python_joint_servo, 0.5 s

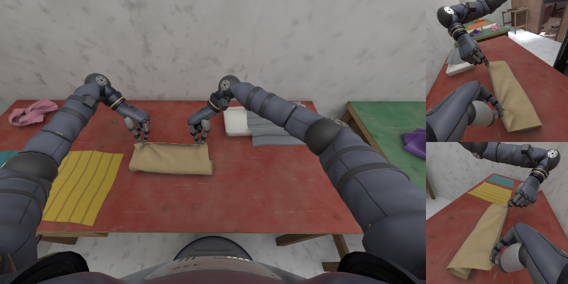R joints 66 12 -74 64 105 -74 -36, 501 52 888, -41 0 -91, 6 100 -2, 0, tips 15 37 124, 17 49 125, 6 45 63, -10 43 56, -22 41 51. L joints 52 37 -41 62 95 -104 -62, 509 270 888, -41 0 -91, -3 100 2, 0, tips 15 -43 124, 16 -57 125, 7 -45 63, -10 -43 56, -22 -41 51. Torso joints 705. Base. Head 0 54. Camera 123 0 1408, 58 0 -81, 0 -100 0
right.servo_j([1.154, 0.209, -1.297, 1.112, 1.827, -1.286, -0.628])
right.gripper.move(0.000)
right.move_thumb(0.015, 0.037, 0.124)
right.move_index(0.017, 0.049, 0.125)
right.move_middle(0.006, 0.045, 0.063)
right.move_ring(-0.010, 0.043, 0.056)
right.move_little(-0.022, 0.041, 0.051)
left.servo_j([0.904, 0.653, -0.724, 1.083, 1.664, -1.822, -1.086])
left.gripper.move(0.000)
left.move_thumb(0.015, -0.043, 0.124)
left.move_index(0.016, -0.057, 0.125)
left.move_middle(0.007, -0.045, 0.063)
left.move_ring(-0.010, -0.043, 0.056)
left.move_little(-0.022, -0.041, 0.051)
torso.move(0.705)
base.move(0.000, 0.000, 0.000)
head.move(0.001, 0.948)

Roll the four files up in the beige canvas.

right.servo_j([1.149, 0.190, -1.293, 1.062, 1.836, -1.301, -0.656])
right.move_thumb(0.020, 0.075, 0.104)
right.move_index(0.025, 0.014, 0.102)
right.move_middle(0.007, 0.045, 0.063)
right.move_little(-0.021, 0.041, 0.051)
left.servo_j([0.919, 0.632, -0.736, 1.037, 1.648, -1.825, -1.105])
left.gripper.move(0.001)
left.move_thumb(0.021, -0.079, 0.103)
left.move_index(0.024, -0.022, 0.105)
left.move_little(-0.021, -0.041, 0.051)
head.move(-0.001, 0.948)
